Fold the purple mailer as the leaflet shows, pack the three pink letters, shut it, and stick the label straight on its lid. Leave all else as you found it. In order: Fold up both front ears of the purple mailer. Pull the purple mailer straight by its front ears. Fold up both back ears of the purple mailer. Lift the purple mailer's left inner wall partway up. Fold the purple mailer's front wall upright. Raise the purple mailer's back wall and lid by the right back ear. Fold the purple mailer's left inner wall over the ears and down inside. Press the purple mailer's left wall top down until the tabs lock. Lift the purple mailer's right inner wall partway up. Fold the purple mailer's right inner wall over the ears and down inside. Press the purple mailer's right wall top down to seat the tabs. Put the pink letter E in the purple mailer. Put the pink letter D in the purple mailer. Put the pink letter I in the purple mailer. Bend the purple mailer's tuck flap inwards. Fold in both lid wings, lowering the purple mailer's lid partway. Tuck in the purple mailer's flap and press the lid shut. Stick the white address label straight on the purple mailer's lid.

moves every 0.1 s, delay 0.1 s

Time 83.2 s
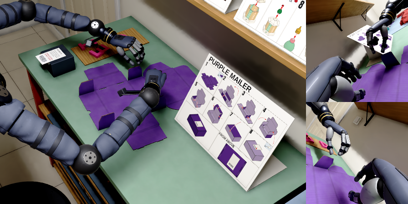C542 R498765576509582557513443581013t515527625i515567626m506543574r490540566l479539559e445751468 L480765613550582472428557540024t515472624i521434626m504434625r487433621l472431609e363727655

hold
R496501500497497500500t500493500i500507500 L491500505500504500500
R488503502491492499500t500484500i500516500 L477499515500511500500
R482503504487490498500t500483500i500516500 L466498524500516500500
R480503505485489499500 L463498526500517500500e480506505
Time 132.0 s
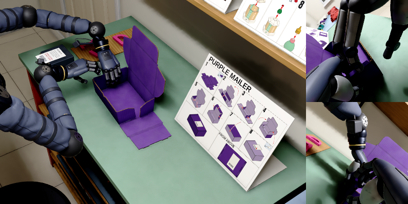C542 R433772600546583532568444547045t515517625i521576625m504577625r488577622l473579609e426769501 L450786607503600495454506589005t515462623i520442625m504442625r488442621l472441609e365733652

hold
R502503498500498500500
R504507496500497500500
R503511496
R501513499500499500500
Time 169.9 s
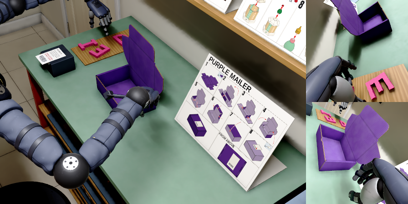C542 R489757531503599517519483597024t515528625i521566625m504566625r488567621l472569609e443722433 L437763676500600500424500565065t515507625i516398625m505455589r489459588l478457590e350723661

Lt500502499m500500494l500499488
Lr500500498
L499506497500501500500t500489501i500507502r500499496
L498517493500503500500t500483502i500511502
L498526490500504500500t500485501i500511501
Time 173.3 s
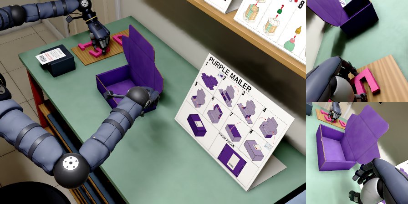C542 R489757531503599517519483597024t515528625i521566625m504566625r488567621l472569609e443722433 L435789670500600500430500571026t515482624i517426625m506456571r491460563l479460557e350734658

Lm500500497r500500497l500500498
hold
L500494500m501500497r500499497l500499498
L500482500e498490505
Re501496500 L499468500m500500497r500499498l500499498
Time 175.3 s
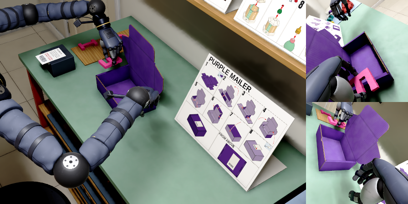C542 R489757531503599517519483597024t515528625i521566625m504566625r488567621l472569609e443721432 L456764610499600500443500582024t515480624i515426625m506455563r490458556l478458551e372730649

L525501453500504500500
L525500453500504500500
L524502454500504499500
L523506456500504499500
L519513465t506460485r500499499
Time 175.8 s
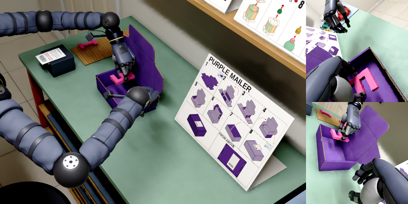C542 R489757531503599517519483597024t515528625i521566625m504566625r488567621l472569609e443721432 L470765584500600500449500586024t515480624i515426625m506455563r490458556l478458551e390731633

L512523478500501500500
L505534490500501500500
L501541497e497516493
L500540500e495514496
L500532500
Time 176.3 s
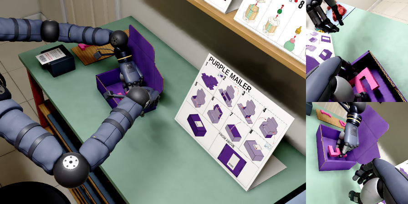C542 R489757531503598517519483597024t515528625i521566625m504566625r488567621l472569609e443721432 L474779575499600500451499587024t516480624i515427625m506455563r490457556l478458551e393736627

L499521499
L499509500
L500502501500500499500
hold
hold
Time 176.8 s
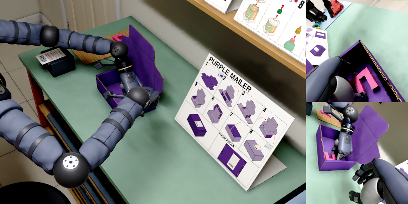C542 R489757531503598517519483597024t515528625i521566625m504566625r488567621l472569609e443721432 L474789575500600500451500587024t516480624i515427625m506455563r490457556l478458551e392740625

Lt501476494i503525493
Lt500498500i500503500
Lt500501500i500499500
Lt500502500i500497500
Lt500502500i500497500
Lt500507499i500494500m500501502r500501502l500501501
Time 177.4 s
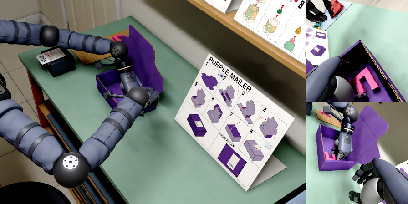C542 R489757531503598517519483597024t515528625i521566625m504566625r488567621l472569609e443721432 L474789575500600500451500587029t516484624i515423625m506455563r490457556l478458551e392740625

Lt500512499i501487500m500501506r500501504l500501502
Lt499509500i500491500m500502507r500502507l501502505
Li500496500m500500506l501501503
Lm500500505r500500502l501501505
Lm500499504r500500502l501501504
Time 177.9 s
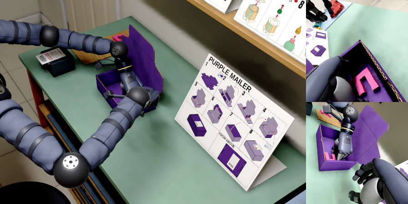C542 R489757531503598517519483597024t515528625i521566625m504566625r488567621l472569609e443721432 L474789575500600500451500587045t515495624i515412625m506457571r490460562l478460555e392740625

Lt500499500r500500502
Lr500500502
Lr500500502l500500501
hold
L500490500
L500469500
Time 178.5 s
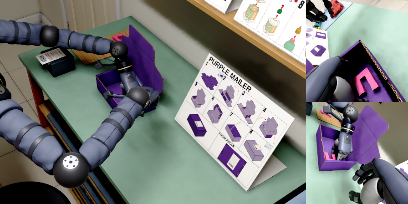C542 R489757531503598517519483597024t515528625i521566625m504566625r488567621l472569609e443721432 L474788575500600500451500587045t515494624i515413625m506456574r490460566l479461560e392739625

L499454501
L497452503500498500500
L494460509500495501500
L490473518500491501500
L486485527500487500500
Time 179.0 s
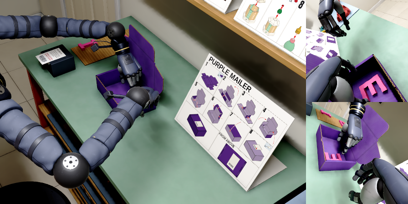C542 R489757531503598517519483597024t515528625i521566625m504566625r488567621l472569609e443721432 L473767578500600500447500585045t515494624i515413625m506456574r490460566l479461560e392732630

L482494533499484500500e473498530
L480498536499483500500
L480499537500482500500
L481499536500482501500
L481499536500482501500
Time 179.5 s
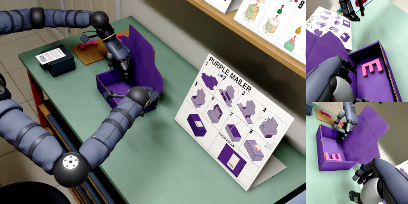C542 R489757531503598517519483597024t515528625i521566625m504566625r488567621l472569609e443721432 L463764597500600500423500563045t515494624i515413625m506456574r490460566l479461560e377731646

L480500536500482500500
L480499537500482500500
L480499537500482500500
L481499536500482500500
L482499536500482501500
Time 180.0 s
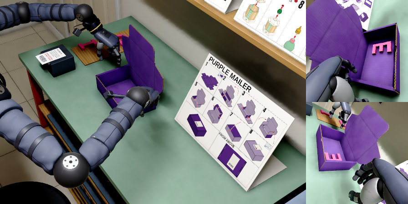C542 R489757531503598517519483597024t515528625i521566625m504566625r488567621l472569609e443721432 L451764619501600500405501530045t515494624i515413625m506456574r490460566l479461560e356730657

L484499537500483501500e475492510
L488499539500483500500e478491508
L493500543500482500500
L499500547501482500500
L504500550501482501500
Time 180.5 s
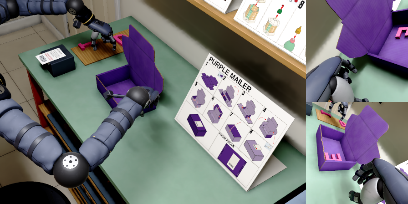C542 R489757531503598517519483597024t515528625i521566625m504566625r488567621l472569609e443720432 L446763639500600500400500499045t515494624i515413625m506456574r490460566l479461560e345727661

L508500551500482501500
L510500550500483500500
L509500550501483499500
L509499551501482499500
L509499551501482500500
